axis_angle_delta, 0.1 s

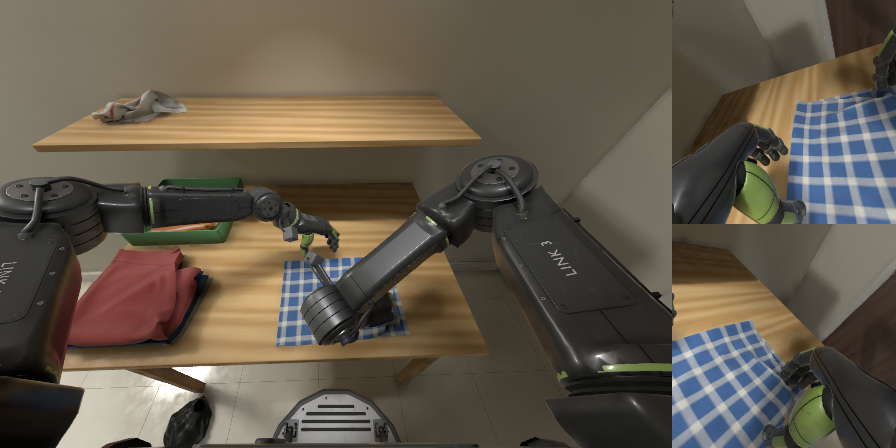R 325 -63 95, 15 7 -99, 45 -89 1, 60, tips 15 9 124, 21 84 125, 4 84 125, -13 85 122, -28 88 109. L 486 41 93, -14 -9 -99, -49 87 -1, 60, tips 15 -9 124, 21 -85 125, 4 -85 125, -13 -85 121, -28 -87 109. Base. Head 0 46. Camera 104 1 604, 69 0 -72, 0 -100 0

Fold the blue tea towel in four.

right position: -0.8 1.9 -1.4; rotation: 0.07 0.01 -1.00 6.5; thumb: 0.1 0.0 0.0; index: -0.1 0.0 0.1; middle: 0.0 0.0 0.0; ring: 0.0 0.0 0.0; little: 0.0 0.0 0.0
left position: 0.5 -1.9 -1.4; rotation: -0.01 -0.06 -1.00 8.0; gripper: 6.0; thumb: 0.0 0.0 0.0; index: 0.0 0.0 -0.1; middle: 0.0 0.0 0.0; little: 0.0 0.0 0.0
base: 0.0 0.0 0.0
